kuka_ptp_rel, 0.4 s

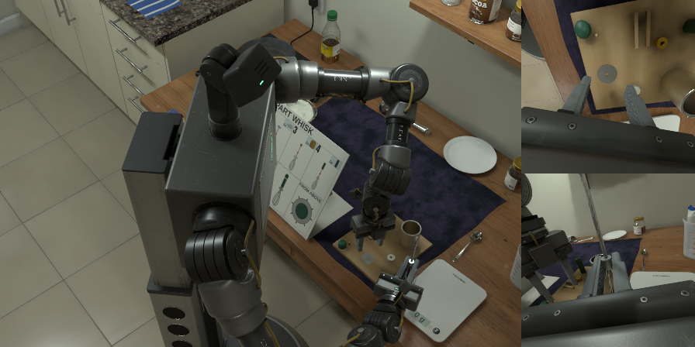R joints 22 24 -55 91 -15 13 -151, 493 35 159, 36 93 -1, 93 -36 -1, 13. L joints 84 16 -124 113 -58 -18 118, 391 143 83, -1 1 -100, 91 41 0, 50. Torso joints 820. Base. Camera 282 -963 1570, -11 66 -74, 99 13 -4

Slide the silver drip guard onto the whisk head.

R: PTP_REL {A1 -0.03, A2 0.09, A3 0.07, A4 -0.01, A5 -0.02, A6 0.15, A7 0.04}
R: GRIP(0.2)
L: PTP_REL {A1 -2.98, A2 -0.81, A3 -0.48, A4 -3.33, A5 1.18, A6 -1.36, A7 -1.82}
